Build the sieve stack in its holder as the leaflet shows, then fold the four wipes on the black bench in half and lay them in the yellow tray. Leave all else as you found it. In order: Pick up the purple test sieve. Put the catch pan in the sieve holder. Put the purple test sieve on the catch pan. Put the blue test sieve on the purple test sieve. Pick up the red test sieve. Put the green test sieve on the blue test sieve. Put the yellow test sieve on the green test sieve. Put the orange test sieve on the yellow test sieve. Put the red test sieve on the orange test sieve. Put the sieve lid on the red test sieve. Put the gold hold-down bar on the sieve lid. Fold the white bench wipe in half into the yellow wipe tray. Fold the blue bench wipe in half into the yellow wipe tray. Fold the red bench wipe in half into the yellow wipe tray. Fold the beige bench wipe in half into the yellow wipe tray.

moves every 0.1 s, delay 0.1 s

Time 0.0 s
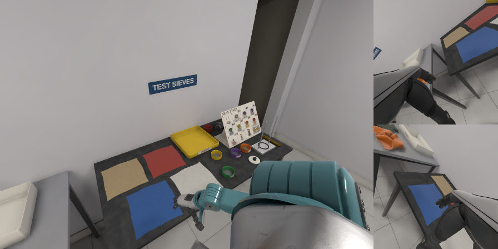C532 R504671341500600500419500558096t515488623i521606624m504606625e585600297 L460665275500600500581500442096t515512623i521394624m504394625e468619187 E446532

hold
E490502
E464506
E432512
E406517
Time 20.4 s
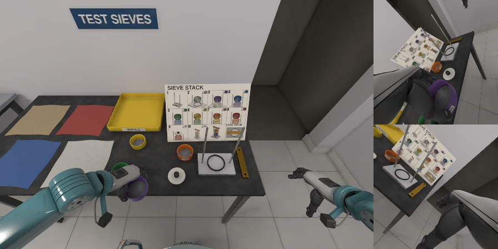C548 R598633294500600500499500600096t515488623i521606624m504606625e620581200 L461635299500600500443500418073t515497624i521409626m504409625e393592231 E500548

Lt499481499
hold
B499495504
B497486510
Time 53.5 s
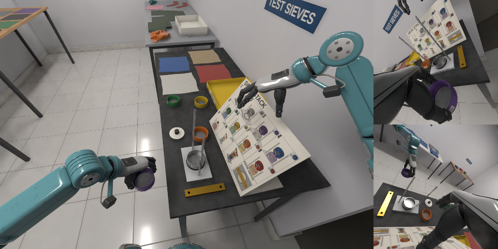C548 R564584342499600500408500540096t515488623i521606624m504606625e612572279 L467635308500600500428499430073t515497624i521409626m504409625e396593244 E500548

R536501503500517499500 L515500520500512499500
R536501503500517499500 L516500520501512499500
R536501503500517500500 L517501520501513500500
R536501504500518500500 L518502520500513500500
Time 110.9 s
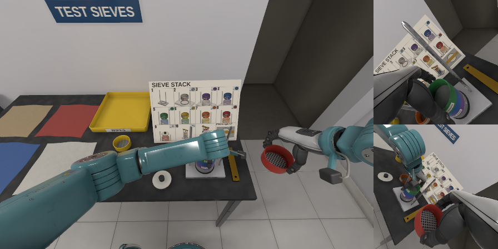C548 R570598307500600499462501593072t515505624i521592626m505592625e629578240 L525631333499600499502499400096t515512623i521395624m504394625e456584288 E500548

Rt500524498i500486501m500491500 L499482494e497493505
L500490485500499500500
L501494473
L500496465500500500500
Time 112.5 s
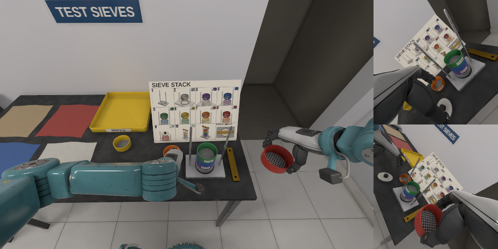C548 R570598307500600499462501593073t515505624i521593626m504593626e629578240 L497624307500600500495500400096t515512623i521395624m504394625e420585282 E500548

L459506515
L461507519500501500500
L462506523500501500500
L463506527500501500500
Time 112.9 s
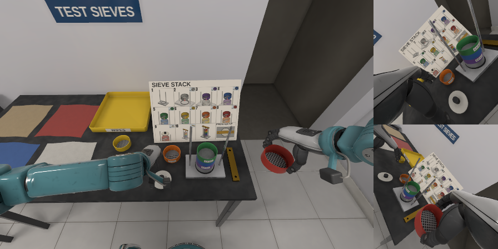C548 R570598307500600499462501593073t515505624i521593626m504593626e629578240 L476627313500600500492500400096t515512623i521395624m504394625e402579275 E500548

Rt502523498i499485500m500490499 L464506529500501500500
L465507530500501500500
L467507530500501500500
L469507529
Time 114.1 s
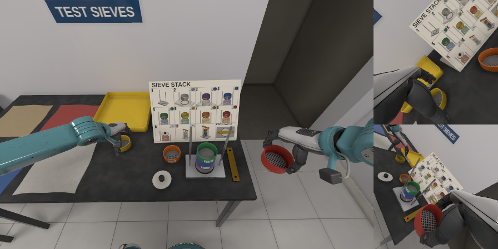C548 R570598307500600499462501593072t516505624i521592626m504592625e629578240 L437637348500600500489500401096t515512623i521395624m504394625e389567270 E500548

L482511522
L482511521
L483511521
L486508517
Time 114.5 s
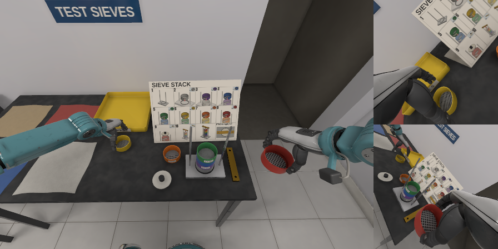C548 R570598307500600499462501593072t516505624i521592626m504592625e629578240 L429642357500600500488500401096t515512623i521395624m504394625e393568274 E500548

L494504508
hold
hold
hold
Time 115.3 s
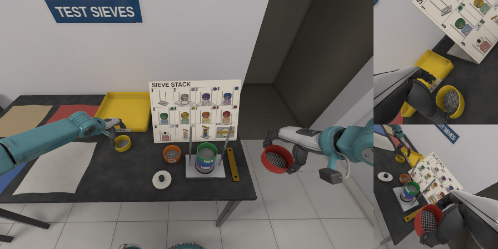C548 R570598307500600499462501593073t515505625i521592626m504592625e629578240 L425646362500600500489500401096t515512623i521395624m504394625e396570276 E500548

L501519501
L500519501
L500516500
L500511499e504502502
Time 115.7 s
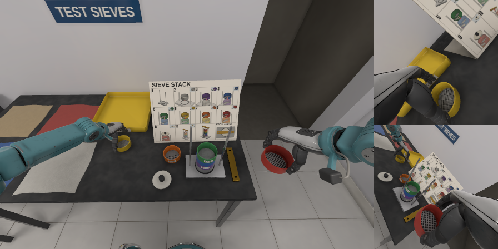C548 R570598307500600499462501593073t515505625i521592626m504592625e629578240 L426654362500600500489500401096t515512623i521395624m504394625e400574277 E500548

L500506500
hold
hold
hold
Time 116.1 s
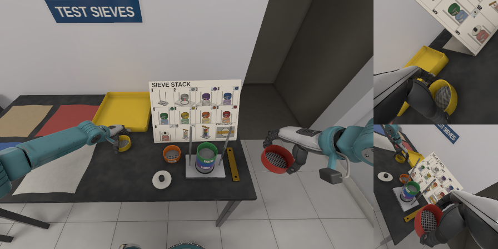C548 R570598307500600499462501593073t515505625i521592626m504592625e629578240 L426657362500600500489500401096t515512623i521395624m504394625e401574278 E500548

Lt500490502i500505501m500505500
hold
Lt500492501i500505501m500505500
Lt500496500i500505500m500505500
Lt500497500i500505500m500505500
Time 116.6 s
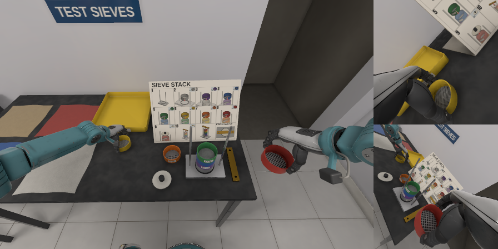C548 R570598307500600499462501593073t515505625i521592626m504592625e629578240 L425657362500600500489500401088t515503625i521400626m504399625e401574278 E500548

Lt500496500i500504500m500505500
Lt500496500i500504500m500505500
Lt500496500i500504500m500505500
Lt500496500i500504500m500505500
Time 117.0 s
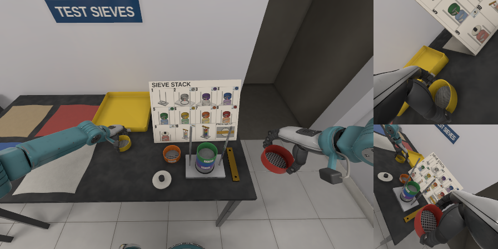C548 R570598307500600499462501593073t515505625i521592626m504592625e629578240 L425657362500600500489500401077t515498625i521406626m504406625e401574278 E500548

Lt500501500i500499500m500505500
Lt500499500i500501500m499500500
Lt500491501i500506501m500502500
Lt501481500i500511501m500504500
Lt501477499i500514500m500507499
hold
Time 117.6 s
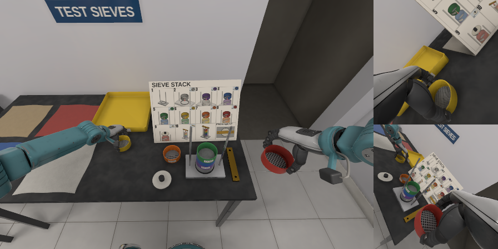C548 R570598307500600499462501593073t515505625i521592626m504592625e629578240 L425657362500600500489500401074t515497625i521408626m504408625e401574278 E500548

Li499514500m500508499
hold
hold
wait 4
L501486499
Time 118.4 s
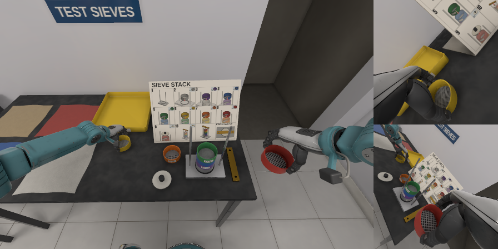C548 R570598307500600499462501593073t515505625i521592626m504592625e629578240 L425657362500600500489500401073t515496625i521409626m504409625e401574278 E500548

L501473499
L501470499
L503474497500500499500
L505477495
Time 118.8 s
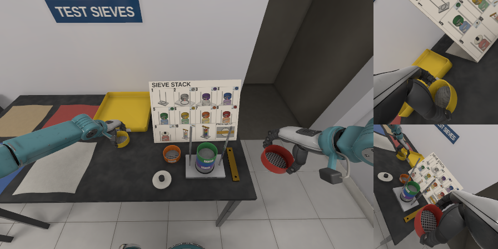C548 R570598307500600499462501593073t515505625i521592626m504592625e629578240 L426647361500600500489500401073t515496625i521409626m504409625e397571277 E500548

L506481493
L510482489t499479499m501507500
Rt500524498i499486501m501491500 L514483484
L518484479
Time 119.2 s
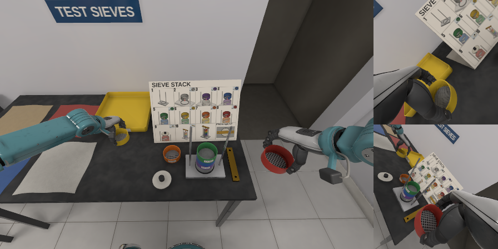C548 R570598307500600499462501593073t515505625i521592626m504592625e629578240 L430638357500600500489501401073t515496625i521409626m504408625e392567274 E500548

L522485475
L525486471e492495493
L528486469
L530487467
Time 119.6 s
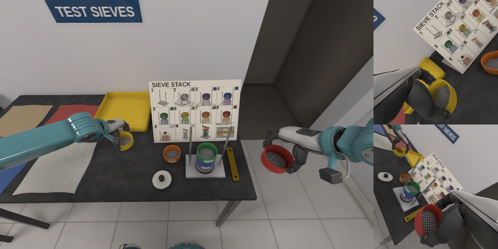C548 R570598307500600499462501593073t515505625i521593626m504593626e629578240 L439632346500600501489501401073t514496625i521409626m504408625e388566270 E500548

L532488466t502479499
L532489468
L532490470
L533491472
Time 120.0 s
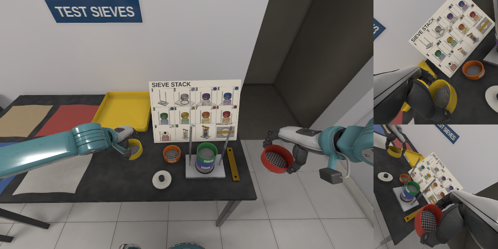C548 R570598307500600499462501593073t515505625i521593626m504593626e629578240 L453627332500600501489501401073t514496625i521409626m504408625e388567269 E500548

L534491473
L535492472499499500500e518511513
L536492472e522513515
L537492474500499500500e528516516
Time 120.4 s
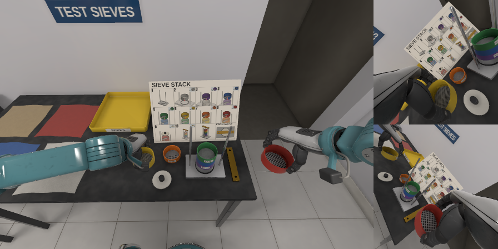C548 R570598307500600499462501593073t515505625i521593626m504593626e629578240 L466624322501600500490500401073t515496625i521409626m504408625e394572272 E500548

L538494475e532517517
L539494478500499500500
L540494482
R500500500501500500500 L540496485499499501500
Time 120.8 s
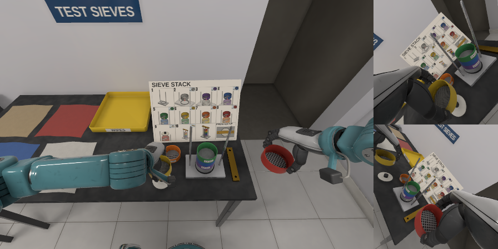C548 R570598307500600499462501593073t515505625i521593626m504593626e629578240 L485620310501600501491501400073t515496625i521409626m504408625e407579279 E500548

Rt502523498i498484500m501490499 L540497489
L541497493500498500500e546508512
L541497495500497500500e546505510
L540498496500497500500e545504507
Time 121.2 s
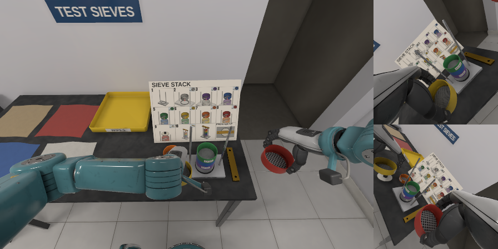C548 R570598307500600500462500593073t516505624i520592626m504592626e629578240 L502619306500600500494500400073t515496625i521409626m504408625e426584285 E500548

L538499498500498499500e541503504
L534499503500498499500e536500503
L530499509500497500500
L525500519500497500500
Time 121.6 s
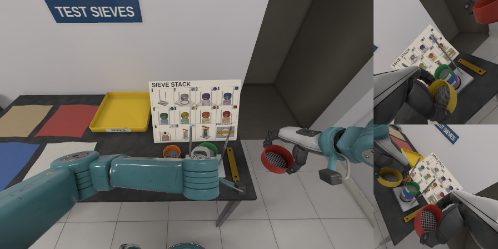C548 R570598307500600500462500593073t516505624i520592626m504592625e629578240 L518618306500600500498500400073t515496625i521409626m504408625e444585288 E500548

L520501527501497499500
L512501530501498499500t503479499i499514500
L505501530
L501501529500499500500
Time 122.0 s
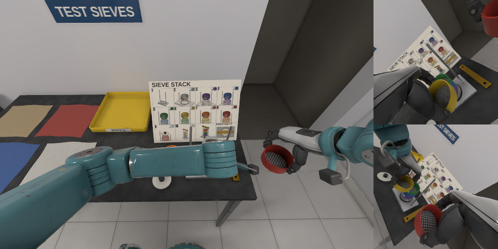C548 R570598307500600500462500593073t516505624i520592626m504592625e629578239 L525619318500600500502500400073t516496625i521409626m504409625e453583289 E500548

Rt500524498i500486500m501491500 L500502529e500491506
L500502530e500490507
L499502528t500479499
L499500518
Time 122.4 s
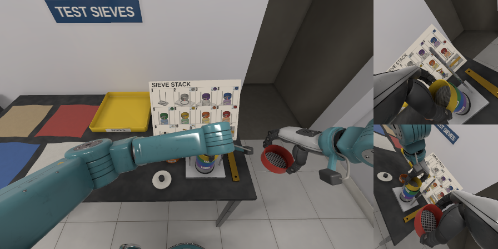C548 R570598307500600500462500593073t515505624i521592626m505592626e629578239 L525620330500600500503500400072t516496625i521409626m504409625e454579292 E500548

hold
hold
hold
L500501500
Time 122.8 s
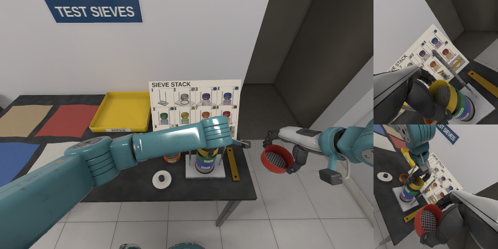C548 R570598307500600500462500593073t515505624i521592626m505592626e629578240 L525619333500600500503500400072t516496625i521409626m504409625e454578292 E500548

L501502500
L501504500
L501505500t499479499
L500505500e500495503
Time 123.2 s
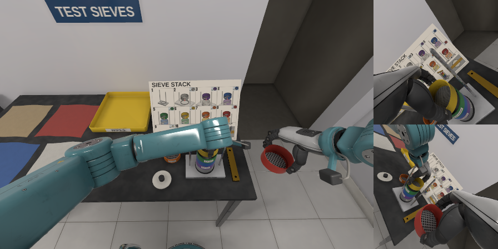C548 R570598307500600500462500593073t515505624i521592626m505592626e629578239 L525621333500600500503500400072t516496625i521409626m504409625e454578292 E500548

L500504500500500501500e500493505
L500504501e500494503
L500504500499500500500e500498501
L500504500
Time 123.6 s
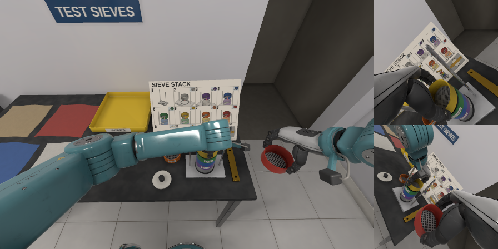C548 R570598307500600500462500593073t515505624i521592626m505592626e629578239 L525623333499600500503500400072t515496625i521409626m504409625e454577293 E500548

L500505500
L500505500
L500505500
L500504500
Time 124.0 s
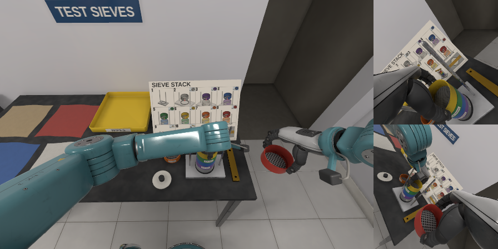C548 R570598307500600500462500593073t515505624i521592626m505592626e629578239 L525625333499600499503499400072t515496625i521409626m504409625e454577293 E500548

L500502500
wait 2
Lt500489500i499507500m501504500
Lt501500500i500500501m500501500
Lt500501500i500499500m500499500
Lt500501500i500499500m500498500
Lt500501500i500498500m500497500
L500501500t500502500i500497500m500497500
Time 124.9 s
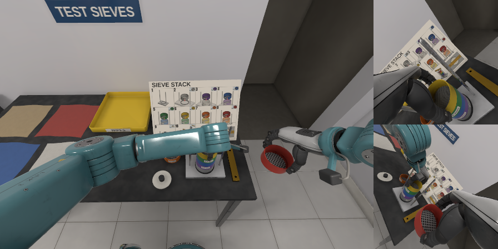C548 R570598307500600500462500593073t515505624i521592626m505592626e629578239 L525626333499600499503499400077t515499624i521407626m504407625e454578293 E500548

Lt500509500i500492500m500492500
Lt500512499i500489499m500488500
hold
Lt501505499m500495500
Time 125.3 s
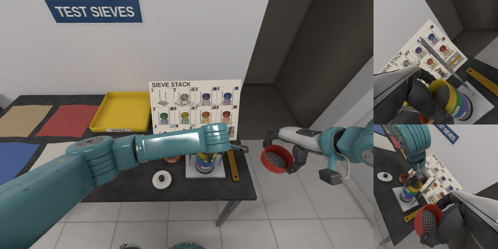C548 R570598307500600500462500593073t515505624i521592626m505592626e629578239 L525626333499600499503499400094t515507624i521398625m504399626e454578292 E500548

hold
hold
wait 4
L500493500
Rt502523498i499485500m500490499 L499480500501500500500
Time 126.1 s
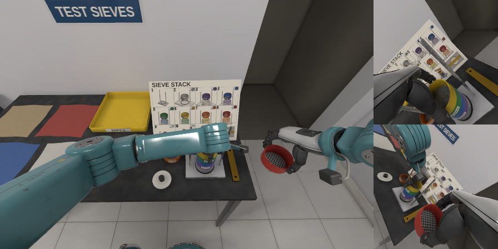C548 R570598307500600500462500593073t515505624i521592626m505592626e629578239 L525626333499600499503499400096t516512623i521396625m504394625e454578292 E500548

L499476499501500499500
L499482497
L499488490
L500492479
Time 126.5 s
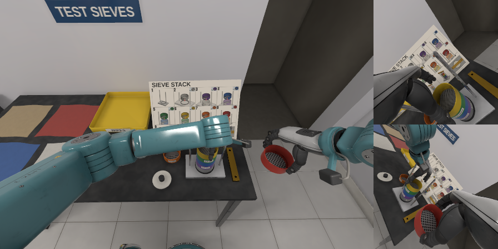C548 R570598307500600500462500593072t516505624i521592626m504592625e629578239 L525618333500600500503500400096t516512623i521396625m504394625e453575294 E500548

L500495469e498504498
L500497463e500505497
L497499461500501500500e498508495
L492501462500503500500e493509495
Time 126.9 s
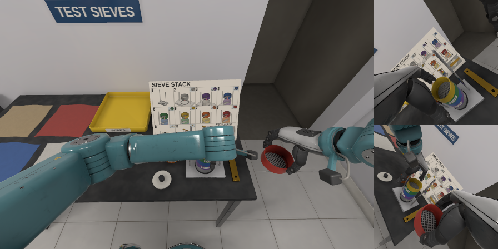C548 R570598307500600500462500593072t516505624i521592626m504592625e629578239 L525615321500600500503500400096t516512623i521396625m504394625e453577293 E500548

L484501468499505501500
Rt500524498i499485501 L476502475499505501500
L469504485499506501500
L463506496500506500500
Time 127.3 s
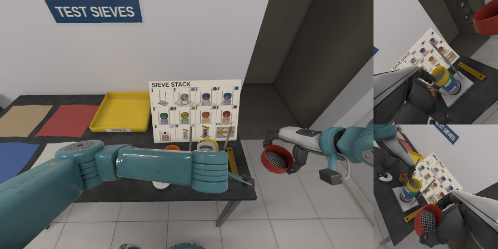C548 R570598307500600500462500593072t516505624i521592626m504592625e629578239 L519615307500600500497500400096t516512623i521396625m504394625e446581291 E500548

L458509504500506500500
L456511508499506500500e446492492
L461513511499506500500
L469514514500506500500
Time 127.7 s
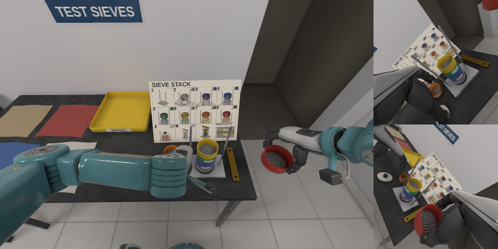C548 R570598307500600500462500593072t516505624i521592626m504592625e629578239 L501619307501600500488500401096t516512623i521396625m504394625e425580288 E500548

L478515517500505501500
L485515523500504501500
L490516528500503500500
Rt499524498m501491500 L492516532500502499500
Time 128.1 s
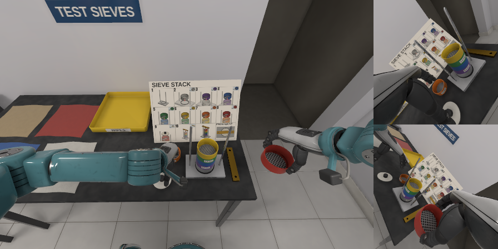C548 R570598307500600500462500593072t516505624i521592626m504592625e629578239 L491625315500600500480500402096t516512623i521396625m504394625e412577284 E500548

L493517534500502500500e498495502
L495517534500502500500e502495505
L497516531500502499500e504498504
L498516528501502499500e506501503
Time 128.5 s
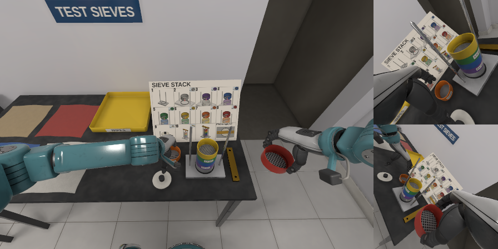C548 R570598307500600500462500593073t515505624i521592626m504592626e629578239 L488633329500600500477499403096t516512623i521396625m504394625e412575285 E500548

L499516525501501500500
L500516523
L500515522
L501516521
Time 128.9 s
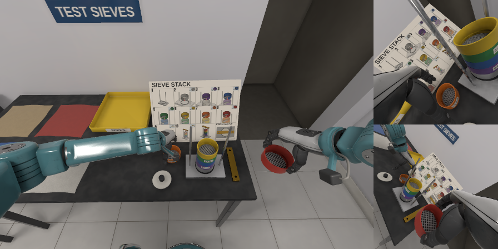C548 R570598307500600500462500593073t515505624i521592626m504592626e629578240 L487640340500600500475500403096t516512623i521396625m504394625e415576287 E500548

L501513515
L501506507
hold
hold
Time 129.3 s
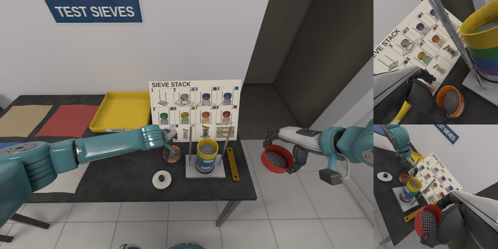C548 R570598307500600500462500593073t515505624i521592626m504592626e629578239 L488645347500600500475500403096t516512623i521396625m504394625e419577288 E500548

hold
L500504500
L500509501
L501514501
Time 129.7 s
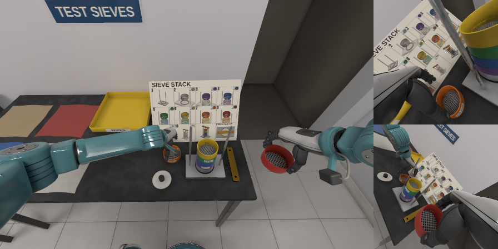C548 R570598307500600500462500593073t515505624i521592626m504592626e629578239 L488646347500600500475500403096t516512623i521396625m504394625e420578288 E500548

Rt502523498 L501517501
L500519500
L500519500e506505499
L500515500
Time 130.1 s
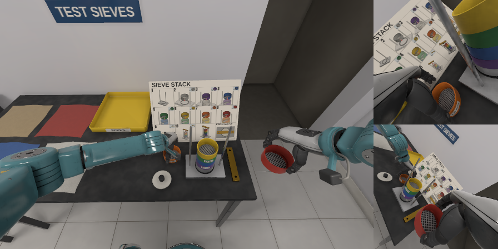C548 R570598307500600500462500593073t515505624i521592626m504592626e629578239 L488653347500600500475500403096t516512623i521396625m504394625e422581287 E500548

L500511500
hold
L500502500
hold
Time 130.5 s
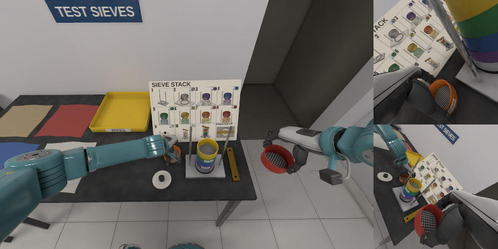C548 R570598307500600500462500593073t515505624i521592626m504592626e629578240 L488657347500600500475500403096t516512623i521396625m504394625e424582286 E500548

hold
Lt500496502i500502501m500503500
Lt500494502i500505501m500505500
hold
Lt499495500i500504500m500505500
Li500503500m500505500
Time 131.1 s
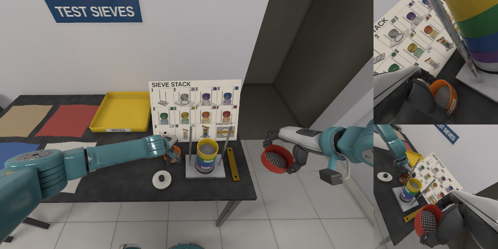C548 R570598307500600500462500593073t515505624i521592626m504592626e629578240 L488657347500600500475500403092t516507625i521401626m504398625e424582286 E500548

Lt499497500i500503500m500505500
Lt500496500i500503500m500505500
Lt500495500m500505500
Li500503500m500505500
